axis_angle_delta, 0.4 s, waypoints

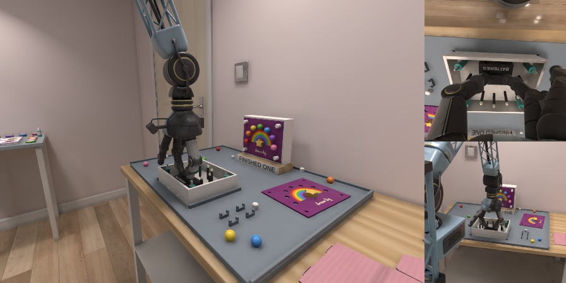R 670 -8 69, 2 1 -100, -21 98 1, 24, tips 0 -24 176, 30 114 165, 0 23 178, -30 114 165. Camera 521 -548 280, 39 90 -22, 92 -40 -1

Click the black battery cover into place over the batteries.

position: 0.0 0.0 -2.0; gripper: 0.8; thumb: 0.0 0.3 -0.1; index: 0.0 0.0 0.0; middle: 0.0 -0.4 -0.1; ring: 0.0 0.0 0.0
